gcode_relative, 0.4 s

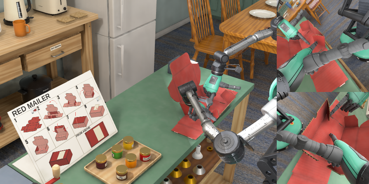R 472 -94 836, -2 -38 -93, 5 93 -38, 75, tips 122 2 32, 27 150 88, 6 34 82, -9 30 78, -19 32 72. L 437 185 845, 1 17 -99, 9 98 17, 75, tips 122 -1 31, 31 -149 90, 6 -33 82, -8 -30 78, -19 -32 72. Base. Camera -159 1433 1805, 51 -70 -50, -80 -60 1

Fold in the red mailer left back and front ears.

T1 G91 G1 X0.0 Y0.0 Z0.0 A0.0 B0.0 C0.0 S72.2
T1 M100 (index) 1.4 -1.1 1.2
T2 G91 G1 X0.4 Y-2.0 Z-0.1 A0.0 B-0.3 C-0.5 S72.5
T2 M100 (index) -10.5 9.7 10.7
